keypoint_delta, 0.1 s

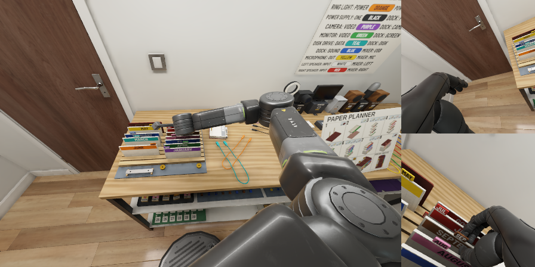R -80 479 485, -2 98 19, -8 -19 98, 10, tips 15 35 124, 24 59 125, 6 59 125, -10 40 66, -21 39 60. L -428 104 -20, 0 100 0, 50 0 -87, 96, tips 15 12 123, 21 -106 124, 4 -106 125, -13 -107 122, -28 -104 102. Base. Head -30 44. Camera 581, 1 71 70, 100 -2 0

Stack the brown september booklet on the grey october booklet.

R500503499t500500500i500500500m500500500r500500500l500500500 L500500500500500500500500500 B500500500
